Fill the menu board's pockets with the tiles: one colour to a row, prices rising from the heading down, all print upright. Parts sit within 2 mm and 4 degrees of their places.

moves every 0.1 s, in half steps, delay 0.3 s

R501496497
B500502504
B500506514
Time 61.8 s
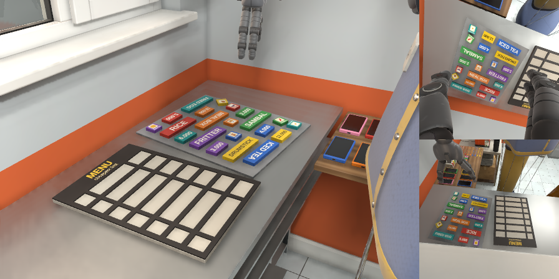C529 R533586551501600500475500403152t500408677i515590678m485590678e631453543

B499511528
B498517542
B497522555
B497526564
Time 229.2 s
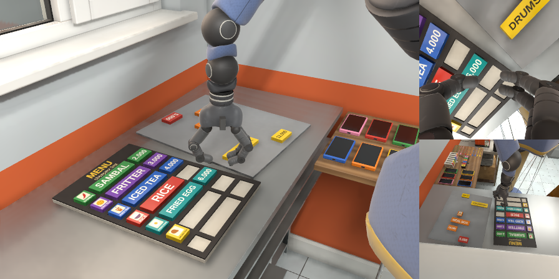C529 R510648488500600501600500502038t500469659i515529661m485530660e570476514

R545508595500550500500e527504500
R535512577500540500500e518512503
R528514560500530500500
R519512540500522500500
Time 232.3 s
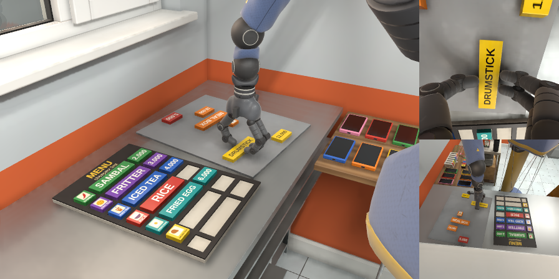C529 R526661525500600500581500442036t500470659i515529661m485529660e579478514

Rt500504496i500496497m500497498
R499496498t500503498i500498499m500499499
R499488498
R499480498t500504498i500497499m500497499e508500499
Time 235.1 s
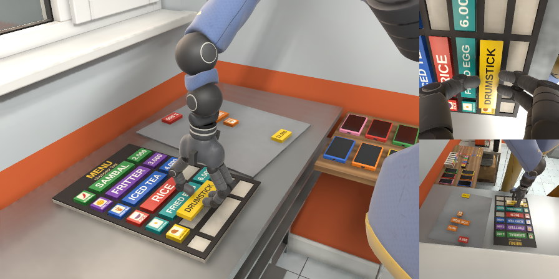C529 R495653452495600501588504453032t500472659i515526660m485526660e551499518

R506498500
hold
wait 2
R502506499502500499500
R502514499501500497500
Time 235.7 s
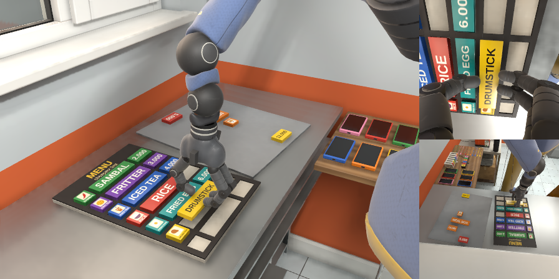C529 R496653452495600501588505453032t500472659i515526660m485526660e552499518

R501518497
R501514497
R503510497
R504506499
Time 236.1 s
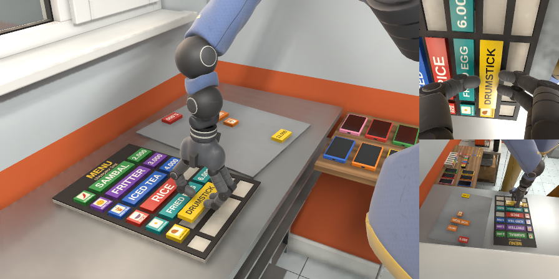C529 R496656452496600501588504453032t500472659i515526660m485526660e550500518

R504502499500500500500
R504500501499500498500
R502502499498500494500
R499504498498500492500
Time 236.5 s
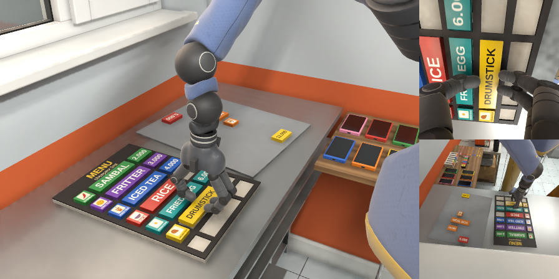C529 R496658452497600501588504453032t500472659i515526660m485526660e548502518

R499502498498500492500
hold
hold
Rt500504498i500496499m500496498
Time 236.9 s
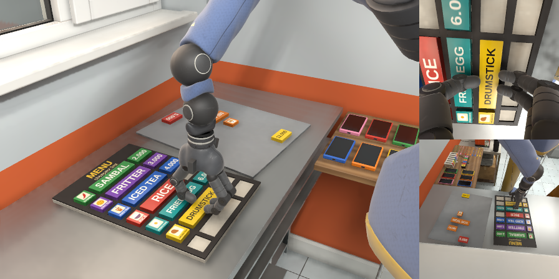C529 R496659452501600500589499453032t500472659i515526660m485527660e547503518

R502496499t500502500i500499500m500499500
R502490499t500499500i500501500m500501500
R502482499t500498500i500502500m500502500
R505472503t500497500i500503500m500503500
R511466509
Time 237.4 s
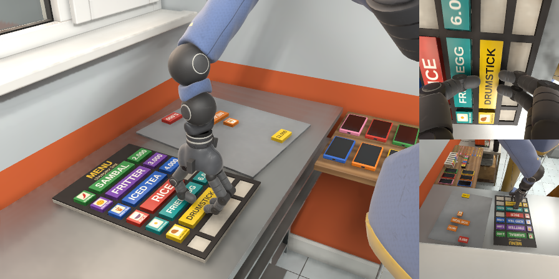C529 R496659452502600500588498453032t500472659i515526661m485527660e546503518

R520466523
R531468536500502500500e554458499
R541472556501504502500e568448495
R553476571501504502500e579436491
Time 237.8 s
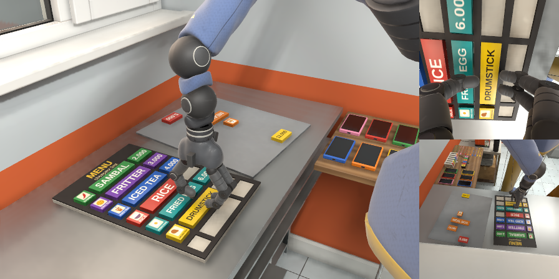C529 R497655453502600500588498453037t500470659i515529661m485529660e550500518

R564482588500504500500e584430487
R569486597500504500500e585434483
R573492601500504500500e578440481
R573496601501504502500e574450480
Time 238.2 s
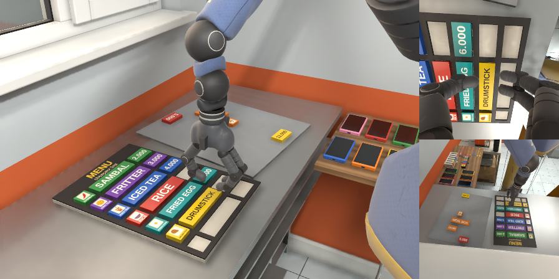C529 R504649464501600500588499452037t500469659i515529661m485529660e563489518

R573496602501506502500e565456479
R573496601e555464480
R570498599500504500500e549472484
R571498601502506499500e544478486
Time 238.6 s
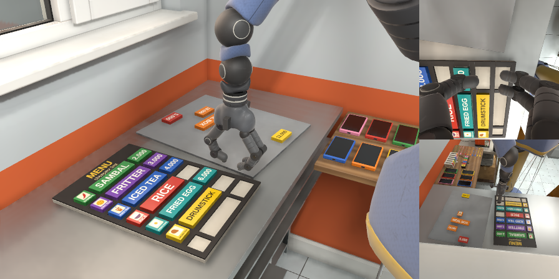C529 R519648485501600500586499449038t500469659i515529661m485529660e580476514

R570498599503506501500e538484488
R569498597e534490489
R570498599500504500500e529496493
R569502597500506500500e522504497
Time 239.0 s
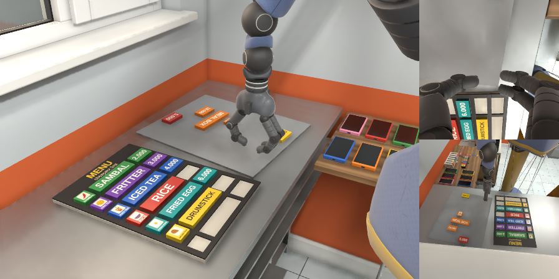C529 R534648507501600500584499446038t500469659i515529661m485530660e592468509

R566506592e515510501
R558510582503504501500e508518506
R547512567e502522508
R535512550502502499500e497524511
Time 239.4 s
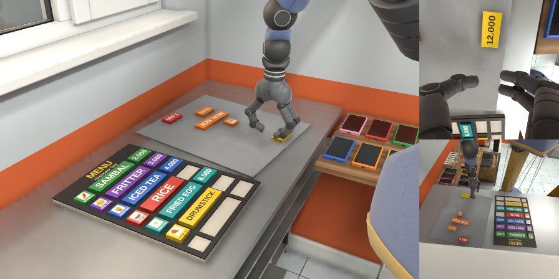C529 R549648528500600499582499443038t500469659i515529661m485530660e600466507

R521512531502502499500
R512508519
R507504508
hold
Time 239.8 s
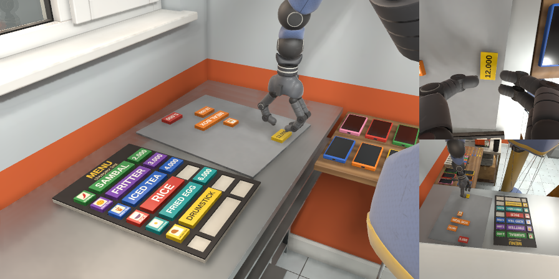C529 R559651543499600499581500441038t500469659i515529661m485530660e602468507

hold
hold
hold
R497498497
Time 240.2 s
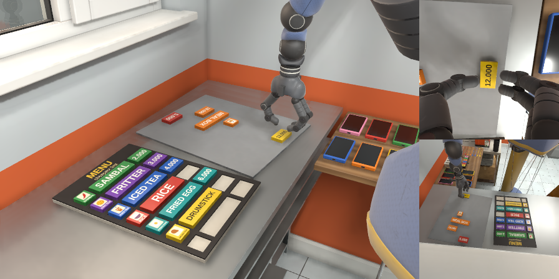C529 R561653546500600500581500441038t500469659i515529661m485530660e602469508

R494498496
hold
hold
R499496498
hold
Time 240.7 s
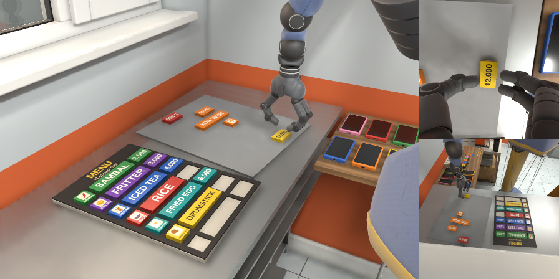C529 R561653546500600500581500441038t500469659i515529661m485530660e602469508

R499498498
R497506499
R497516497
R497522497
R497524497
R497522497
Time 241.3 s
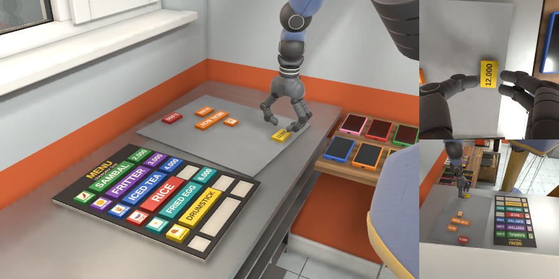C529 R561654546500600500581500441038t500469659i515529661m485530660e601470508

R499516496
R499506498
hold
hold
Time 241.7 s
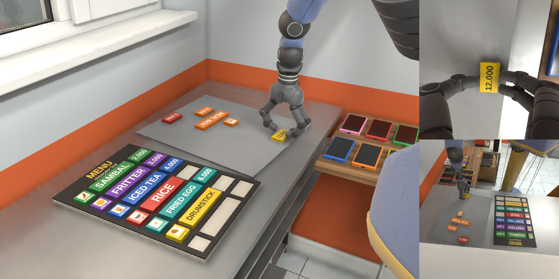C529 R560659546500600500581500441038t500469659i515529661m485530660e599474510

hold
Rt500507500i500494500m500495500
hold
Ri500494500m500495500
Rt500500498i500498499m500499499
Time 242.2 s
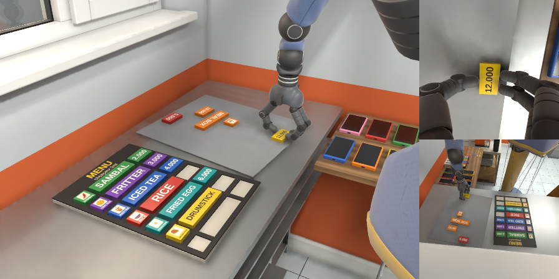C529 R560660546500600500581500441037t500469659i515529661m485529660e599475511

Rt500502497i500497498m500497498
Rt500505496i500495497m500496497
R499494498m500496498
R499484496t500506497
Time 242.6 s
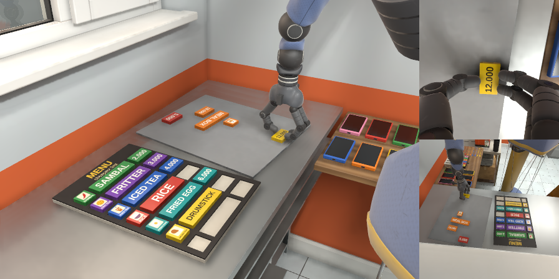C529 R560660546500600500581500441032t500472659i515526661m485526661e599474511

R498476494e503496497
R495474491e503496497
R488476481500498500500e499496498
R477478468
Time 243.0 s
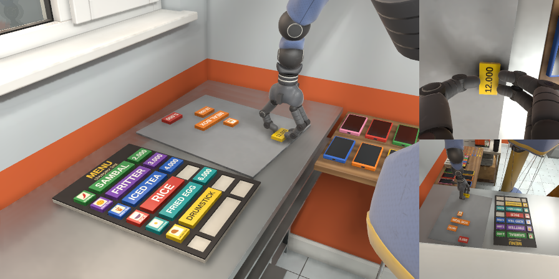C529 R560659546500600500581500441032t500472659i515526660m485526660e599474510

R464482453498496501500
R452484438499496503500
R442486424501496502500e487502504
R434488412501494502500e483510507
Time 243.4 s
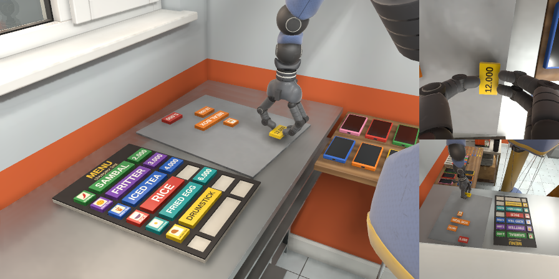C529 R557654541500600500581500442032t500472659i515526660m485526660e601470509

R429492405501494502500
R427496404499494503500
R427498404499494503500
R427498406499494503500e466528517
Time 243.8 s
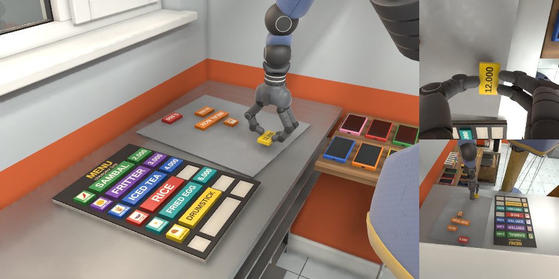C529 R545652525498600500584502445032t500472659i515526660m485526660e599469508

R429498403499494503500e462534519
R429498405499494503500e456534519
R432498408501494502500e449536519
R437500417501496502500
